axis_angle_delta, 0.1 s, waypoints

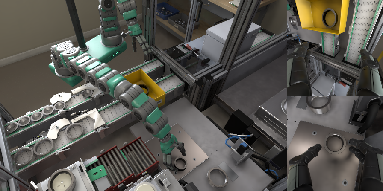R 999 -305 31, 58 1 -81, 1 -100 0, 72, tips 0 -44 146, 12 44 146, -12 45 146. L 522 7 258, 44 -10 -89, -85 27 -45, 126, tips 0 75 146, 12 -74 147, -12 -74 147. Camera 1103 -694 929, -41 51 -76, 78 62 0

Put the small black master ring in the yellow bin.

right position: 0.7 -0.1 -1.0; rotation: -0.12 -0.80 0.59 0.7; gripper: 7.2; thumb: 0.0 -0.1 0.0; index: 0.0 -0.1 0.0; middle: 0.0 -0.1 0.0
left position: 0.0 0.0 0.0; rotation: -0.77 -0.24 0.59 0.4; thumb: 0.0 0.0 -0.1; index: 0.0 0.0 0.0; middle: 0.0 0.0 0.0
